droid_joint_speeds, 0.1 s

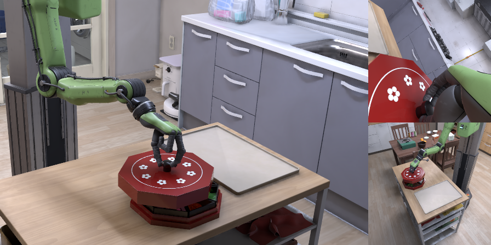R joints 15 11 89 -52 -13, 614 -276 130, 25 -33 -91, 96 17 20, 24, tips 15 26 124, 24 64 125, 6 66 125, -10 42 56. Torso joints 845. Base. Camera 1262 -1359 788, -45 80 -39, 86 50 5

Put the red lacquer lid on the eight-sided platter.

[0.20, -0.14, -0.23, 0.07, -0.19, 0.91, 0.000, 0.000, 0.000, 0.000, 0.000, 0.000, 0.000, 0.000, 0.000, 0.000, 0.000, 0.000, 0.000, 0.000, 0.000, 0.00]
